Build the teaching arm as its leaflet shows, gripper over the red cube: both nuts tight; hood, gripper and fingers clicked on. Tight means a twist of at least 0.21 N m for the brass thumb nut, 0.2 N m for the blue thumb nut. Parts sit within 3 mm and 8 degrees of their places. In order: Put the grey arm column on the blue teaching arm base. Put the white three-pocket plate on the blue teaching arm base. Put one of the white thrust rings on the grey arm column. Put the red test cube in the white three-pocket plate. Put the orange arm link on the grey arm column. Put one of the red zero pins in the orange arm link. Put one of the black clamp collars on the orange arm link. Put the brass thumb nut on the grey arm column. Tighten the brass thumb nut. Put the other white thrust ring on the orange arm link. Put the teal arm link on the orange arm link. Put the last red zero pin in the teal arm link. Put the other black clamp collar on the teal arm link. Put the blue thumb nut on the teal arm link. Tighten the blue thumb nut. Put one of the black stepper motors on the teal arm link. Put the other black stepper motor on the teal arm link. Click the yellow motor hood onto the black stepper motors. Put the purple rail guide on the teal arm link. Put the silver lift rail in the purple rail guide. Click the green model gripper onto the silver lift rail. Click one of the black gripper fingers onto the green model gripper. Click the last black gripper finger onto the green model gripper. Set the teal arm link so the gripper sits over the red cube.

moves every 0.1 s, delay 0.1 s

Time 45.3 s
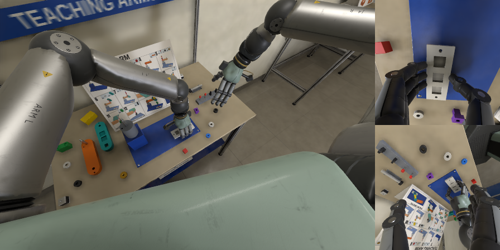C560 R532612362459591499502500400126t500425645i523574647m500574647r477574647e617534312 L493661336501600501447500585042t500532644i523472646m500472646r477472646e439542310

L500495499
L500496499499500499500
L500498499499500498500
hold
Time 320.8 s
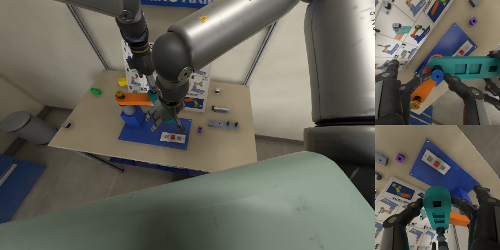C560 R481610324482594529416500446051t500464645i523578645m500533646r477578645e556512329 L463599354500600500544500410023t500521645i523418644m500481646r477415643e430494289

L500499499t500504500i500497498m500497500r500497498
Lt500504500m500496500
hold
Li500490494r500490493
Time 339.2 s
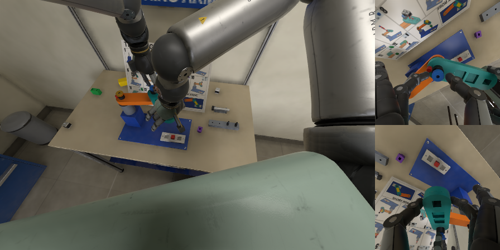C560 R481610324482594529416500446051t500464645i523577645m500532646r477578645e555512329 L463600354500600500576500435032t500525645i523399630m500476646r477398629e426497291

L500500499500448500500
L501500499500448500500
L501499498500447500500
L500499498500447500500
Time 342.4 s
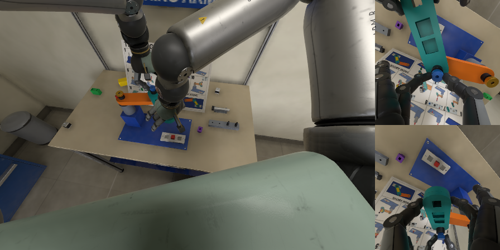C560 R481610324482594529416500446051t500464645i523577645m500532646r477578645e555512329 L463600354500600500401500488018t500518644i523406636m500482645r477407637e420507295

L500498498500552500500
L500499499500552501500i500504502r500504502
L500499499501552501500i500504502m500538478r500506503
L500499499501551500500i500504502r500507504
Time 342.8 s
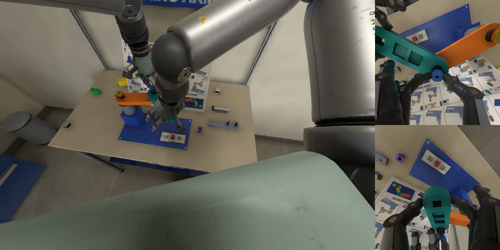C560 R481610324482594529416500446051t500464645i523577645m500532646r477578645e555512329 L463600354500600500422500563018t500518644i523412641m500482645r477414641e423501293

Rt500512498m500482496 L500498498500551500500i500505502e503498500
L500498498500552500500e500504503
L500499499501552500500t500474488i500505502r500502501e501502502
L499499499501552500500i500504502e502501501
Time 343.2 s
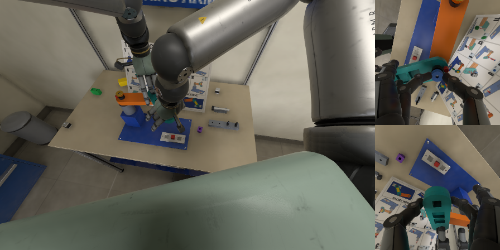C560 R481610324482594529416500446051t500464645i523577645m500533646r477578645e555512329 L463600354500600499490501599018t500518644i523418643m500482645r477420645e424500292

L499499499501552501500e501502502
L500499499501552501500e502502502
L500499499501553500500t500475488m500537479r500501500e502501501
L499499499500553500500e500502501
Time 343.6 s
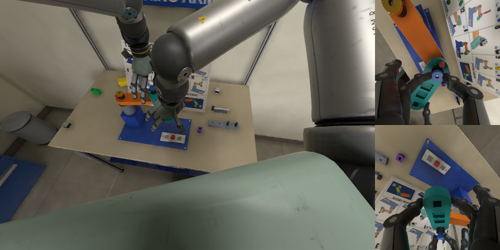C560 R481610324482594529416500446051t500464645i523577645m500533646r477578645e555512329 L463600354500600500563500578019t500519644i523422645m500482645r477421645e424500292

Rt500510498m500483496 L497499501501552500500m500535481r500501500e501501501
L497499503501541500500t500479490m500531484e500503502
Rm500486497 L497498504501521500500t500482492m500526487
Rt500511498m500492498 Lt500493497i500501500m500508497r500501500
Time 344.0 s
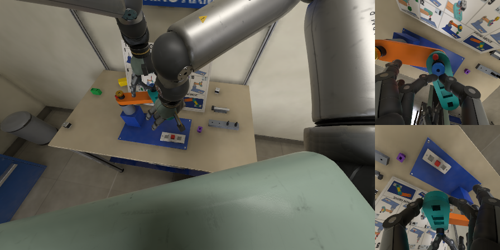C560 R481609325482594529415500447049t500462645i523577645m500528646r477578645e556512330 L463600353500600499599500515000t500508640i523422645m500500639r477422645e424500293

Rt500510499m500493499 L498499504t500497500m500502501
Rm500494499 Lt500500501m500497503
Lt500501501m500495503
Rt500509499m500495499 Lt500498500i500499500m500495503r500499500
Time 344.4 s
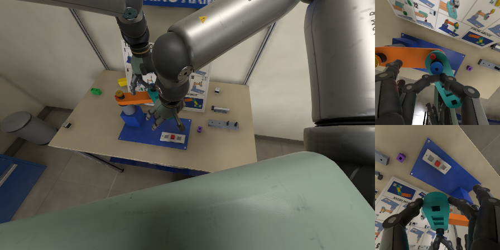C560 R481610325482594529415500447049t500462645i523577645m500529646r477578645e555512330 L463600353500600499600500510000t500511643i523423645m500499640r477424645e424500293

L497500502t500502501i500492496m500490504r500492496
Lt500510501i500483491m500481505r500482490
Rt500508499i500502500m500497499r500501500 Lt500515501i500481489m500476505r500481489
Rt500507499i500504499m500498500r500503499 Li500484489m500474506r500486491
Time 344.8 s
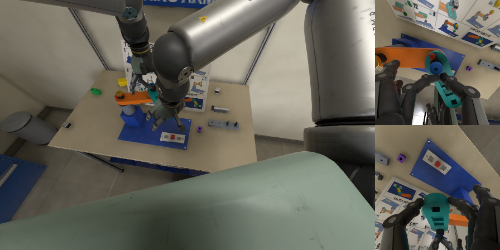C560 R481610324482594529415500447048t500462645i523577645m500528646r477578645e555512329 L463600354500600499600500510000t500515644i523416642m500497641r477416642e424500293

Rt500506499i500506498m500499500r500505498 Li500489491m500471506r500490492
Rt500505499i500506497m500501500r500506497 Li500493494m500470506r500493494
Ri500507496m500501500r500508496 Lm500490501
Rt500504499i500508495m500502500r500508495 Lm500502500
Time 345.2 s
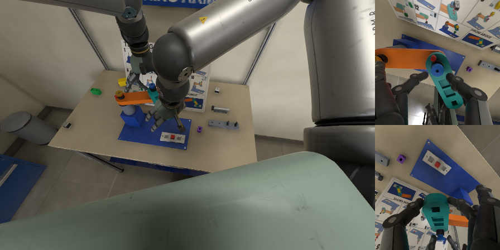C560 R481610324482594529415500447048t500462645i523583643m500528646r477583643e555512329 L463600354500600500599500510039t500527645i523399631m500470647r477400631e424500292

Rt500507499m500498500r500506496 Lm500507499
Rt500509499i500500499m500494499r500500499
Rt500511498i500495503m500491498r500495503 Lm500504500
Rt500510499i500493504m500493499r500493504
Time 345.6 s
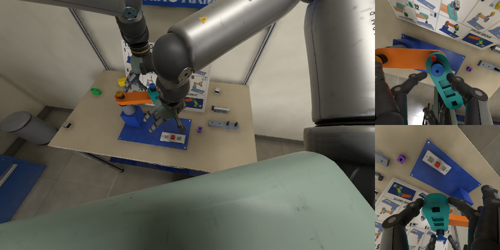C560 R481610324482594529415500447048t500463645i523589639m500528646r477589639e555512329 L463600354500600500599500510038t500528645i523397629m500472646r477398629e424500292

Rt500508499m500496499
Rt500506499i500496502m500498500r500496502 L499499499
Rt500505499i500501500m500499500r500501500 L499496499
Rt500504499i500504498m500501500r500504498 L499491499
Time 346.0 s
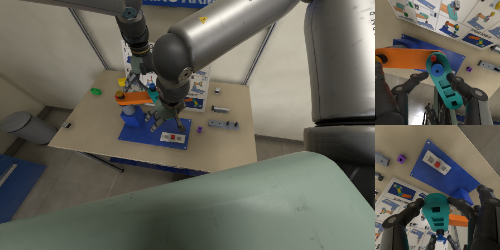C560 R481610324482594529415500447047t500463645i523583643m500528646r477583643e555512329 L463600354500600500599500510036t500528645i523397629m500474647r477398629e424500292

Rt500504500i500507496m500501500r500507496 L499487499
Ri500507496r500507496 L500484498
Rt500507499i500504497m500496499r500504497 L500486498
Rt500509499i500497501m500493499r500497501 L499490499
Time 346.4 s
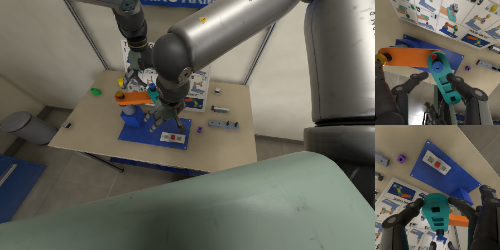C560 R481610324482594529415500447049t500462645i523589640m500529646r477589640e555512329 L463595354500600500599500510036t500528645i523397629m500474647r477398629e424497291

Rt500510499i500495503m500493499r500495503
Rt500509499i500493504r500493504
Rt500507499m500497499
Rt500506500i500497501m500499500r500497502
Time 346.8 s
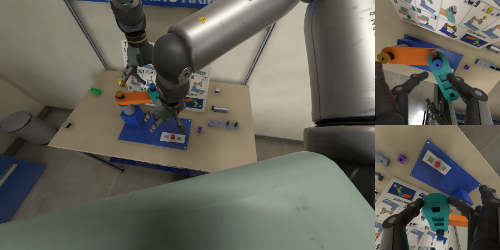C560 R481610324482594529415500447047t500463645i523586641m500527646r477586641e555512329 L463592354500600500599500510036t500528645i523397629m500474647r477398629e425496290

Rt500505500i500502499m500501500r500502499
Rt500504499i500506497r500506497
Rt500504499i500508495m500501500r500508495
Ri500507496r500508495
Rt500506500m500498500r500504497 L498500499
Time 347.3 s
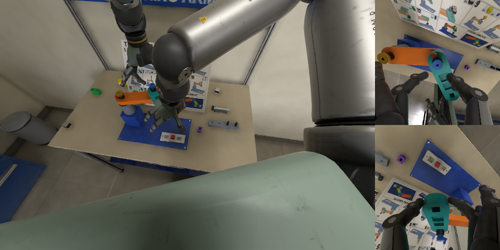C560 R481610324482594529415500447049t500463645i523588640m500529646r477588640e555512329 L463592354500600500599500510036t500528645i523397629m500474647r477398629e425496290

Rt500508499i500499501m500495499r500499501
Rt500509499i500494504m500493499r500494504 L499499498
Rt500508499i500493504m500495499r500493504
Rt500506499m500498499r500495503
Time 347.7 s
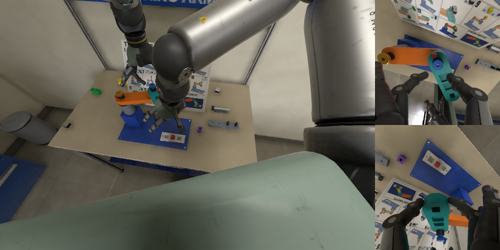C560 R481610324482594529415500447047t500463645i523590639m500528646r477590639e555512329 L463592354500600500599500510036t500528645i523397629m500474647r477398629e425496290

R497498497t500505499i500498501m500499500r500498501
R497498495500500500500t500504499i500503498m500501500r500503498
R497499493500501500500i500505497r500505497
R497499493i500506496r500506496
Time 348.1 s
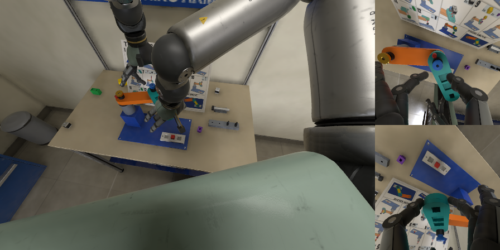C560 R481610323482594529415500447048t500463645i523585641m500529646r477585641e555512329 L463592354500600500599500510036t500528645i523397629m500474647r477398629e425496290

R497498493i500505497m500498500
R498498494t500504500i500502499m500496500r500502499
Ri500499501r500499501
R499499498t500505500
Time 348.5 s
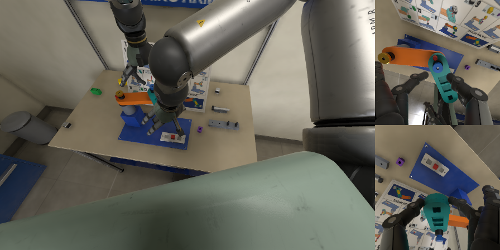C560 R481610320482594529415500448047t500464644i523592638m500529646r477591638e553512329 L463592354500600500599500510036t500528645i523397629m500474647r477398629e425496290

R499499498500501500500t500504500i500499500m500498500r500499500
Rt500503500i500502499m500499500r500502499
Ri500504497m500500499r500504497
Rt500502500i500505497r500505497
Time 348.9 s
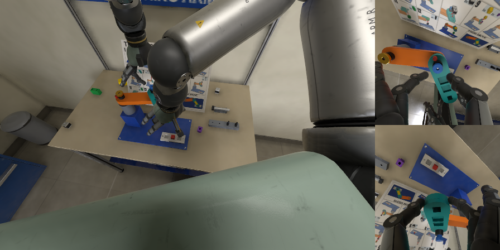C560 R481610320483594529414500449047t500464645i523591638m500529647r477591638e553511329 L463592354500600500599500510036t500528645i523397629m500474647r477398629e425496290

Ri500504497r500504497
R500499499i500504497r500504497
R500499499501499500500m500500501
R502499499i500503498r500503498
R503499499500498500500
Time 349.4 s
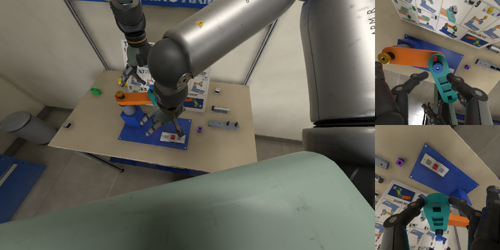C560 R481610320482594529414500448048t500464645i523597634m500530646r477597634e553511329 L463592354500600500599500510036t500528645i523397629m500474647r477398629e425496290

R504499499500497500500
R504500499500497500500i500502498r500502498
Rt500502500
R501499499t500501500i500504496m500502500r500504496
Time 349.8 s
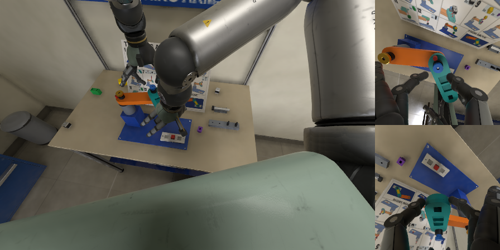C560 R482610320481594529416500445047t500466645i523599633m500530647r477599633e555512329 L463592354500600500599500510036t500528645i523397629m500474647r477398629e425496290

Ri500504496r500504496
Ri500503498r500503498
hold
Ri500504496r500504496
hold
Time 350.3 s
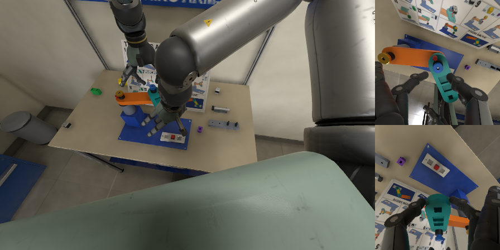C560 R483610320481594528416500445048t500466645i523599632m500532647r477600632e556512329 L463592354500600500599500510036t500528645i523397629m500474647r477398629e425496290

hold
hold
hold
R501499498
R502499497500499500500
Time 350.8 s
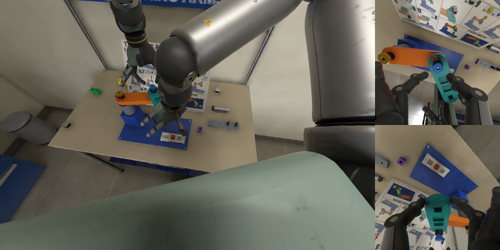C560 R483610320481594528416500445048t500466645i523602629m500532647r477602629e556512329 L463592354500600500599500510036t500528645i523397629m500474647r477398629e425496290

R503500497
R503500497500499500500
hold
hold
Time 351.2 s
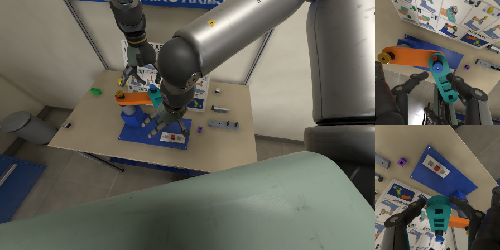C560 R484610319481594528417500444048t500466645i523602629m500532647r477602629e557512329 L463592354500600500599500510036t500528645i523397629m500474647r477398629e425496290

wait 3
Rt500497500m500503500
Rt500493500m500506500
Rt500490500m500510500
Rt500490500m500510500
hold
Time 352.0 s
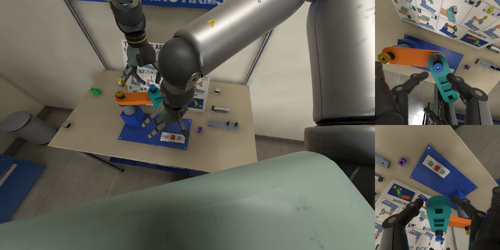C560 R484610319481594528417500444061t500460645i523602629m500539647r477602629e557512329 L463592354500600500599500510036t500528645i523397629m500474647r477398629e425496290

hold
hold
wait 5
R499499500
R497499503
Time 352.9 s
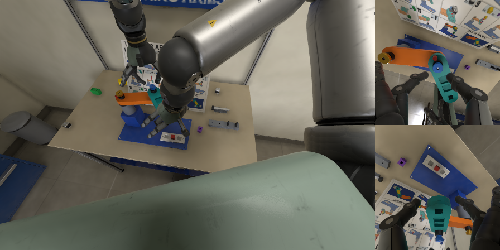C560 R484610320481594528417500444071t500455645i523602629m500544647r477602629e557512329 L463592354500600500599500510036t500528645i523397629m500474647r477398629e425496290

R495500506500501500500
R493500509500502500500
R492499510500503500500
R492499510501503500500
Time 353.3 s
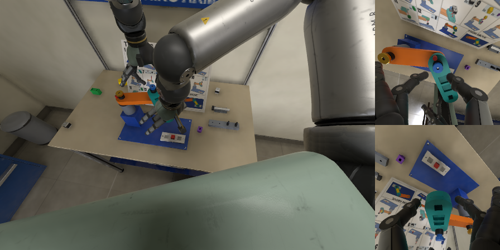C560 R481610323481594528416500446071t500455645i523602629m500544647r477602629e556513329 L463592354500600500599500510036t500528645i523397629m500474647r477398629e425496290

R493500508501502500500
R494499506
R497499504500501500500e499499500
hold
